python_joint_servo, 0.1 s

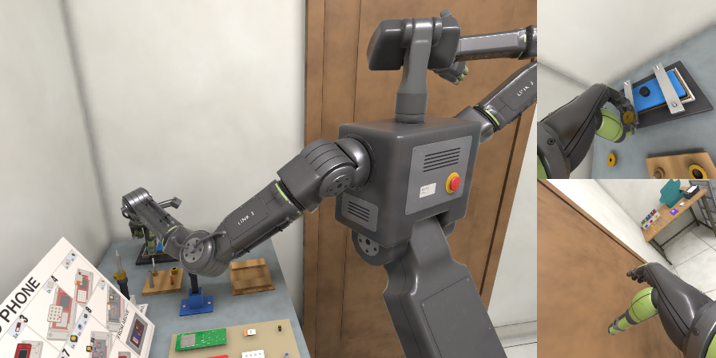R joints 34 144 30 141 -81 115 15, 215 -382 586, 82 -55 -14, -57 -80 -20, 96, tips 15 -12 123, 21 106 124, 4 106 125, -13 107 122, -28 104 102. L joints 27 46 2 69 55 -69 -26, 530 519 59, 0 1 -100, -99 14 0, 24, tips 15 -27 124, 24 -65 125, 6 -65 125, -10 -43 56, -22 -42 51. Torso joints 433. Base. Camera -447 625 578, 83 -46 -32, -49 -87 -2
right.servo_j([0.592, 2.516, 0.528, 2.456, -1.415, 2.007, 0.262])
right.gripper.move(0.096)
right.move_thumb(0.015, -0.012, 0.123)
right.move_index(0.021, 0.106, 0.124)
right.move_middle(0.004, 0.106, 0.125)
right.move_ring(-0.013, 0.107, 0.122)
right.move_little(-0.028, 0.104, 0.102)
left.servo_j([0.468, 0.811, 0.032, 1.206, 0.968, -1.203, -0.452])
left.gripper.move(0.024)
left.move_thumb(0.015, -0.027, 0.124)
left.move_index(0.024, -0.065, 0.125)
left.move_middle(0.006, -0.065, 0.125)
left.move_ring(-0.010, -0.043, 0.056)
left.move_little(-0.022, -0.042, 0.051)
torso.move(0.433)
base.move(0.000, 0.000, 0.000)

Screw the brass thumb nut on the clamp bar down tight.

left.servo_j([0.400, 0.751, 0.055, 1.379, 0.602, -1.222, 0.116])
left.gripper.move(0.034)
left.move_thumb(0.016, -0.022, 0.124)
left.move_index(0.023, -0.071, 0.125)
left.move_middle(0.006, -0.070, 0.125)
left.move_ring(-0.010, -0.041, 0.060)
left.move_little(-0.022, -0.040, 0.054)
